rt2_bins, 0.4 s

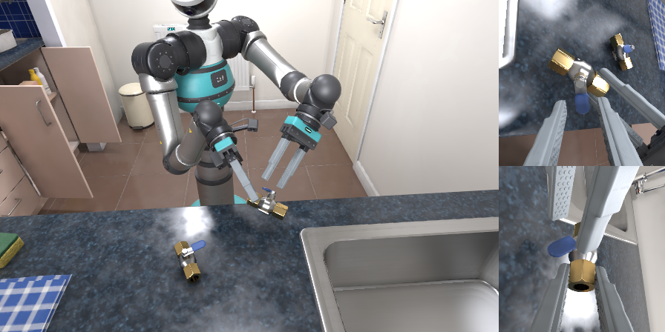R 463 -273 75, 84 -24 -50, 31 -54 78, 26. L 472 -215 95, -2 -74 -67, -52 -56 64, 34. Camera 774 -629 523, -53 59 -61, 75 66 -2

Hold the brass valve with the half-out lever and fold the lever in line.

0 128 128 128 128 128 128 255 127 115 116 128 128 129 148
